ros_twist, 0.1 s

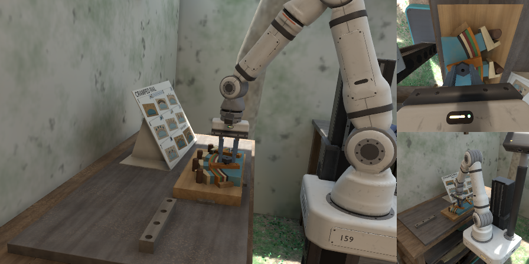R -52 -372 118, -1 0 -100, 15 -99 0, 30. Base. Camera 963 -255 457, -95 -20 -25, -23 97 7

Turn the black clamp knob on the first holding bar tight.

twist: {linear: {x: 0.001, y: -0.001, z: 0.000}, angular: {x: 0.04, y: 0.05, z: -2.13}}
gripper: {position: 0.000}
cmd_vel: {linear: {x: 0.000, y: 0.000}, angular: {z: 0.00}}
